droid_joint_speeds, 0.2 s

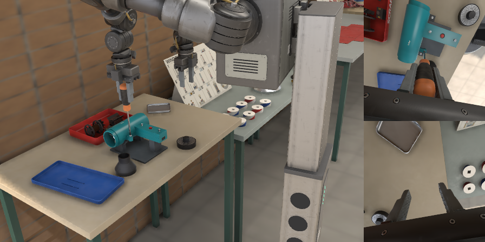R joints 89 44 -114 107 -66 -7 -18, 472 -321 150, -1 0 -100, -19 -98 0, 56. L joints 108 7 -127 100 -53 12 -95, 510 91 234, -1 0 -100, -99 11 0, 29. Torso joints 883. Base. Camera -276 1201 791, 41 -80 -44, -90 -44 -4

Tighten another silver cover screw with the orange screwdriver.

[-0.01, -0.02, 0.00, -0.06, 0.01, 0.02, -0.03, 0.49, 0.08, 0.03, 0.16, -0.03, -0.16, 0.14, 0.58, 1.00, 0.001, 0.000, 0.000, 0.00]
